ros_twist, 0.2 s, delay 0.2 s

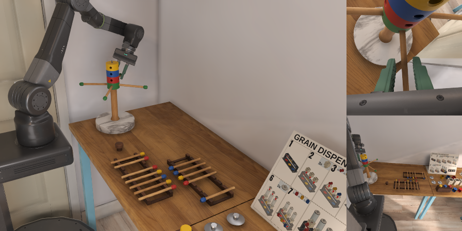R 499 171 229, -49 -15 -86, -77 54 34, 26. Camera -113 -1326 800, 48 76 -44, 85 -52 2

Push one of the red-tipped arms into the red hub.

twist: {linear: {x: 0.070, y: -0.222, z: 0.072}, angular: {x: -0.05, y: -0.07, z: -0.31}}
gripper: {position: 0.026}
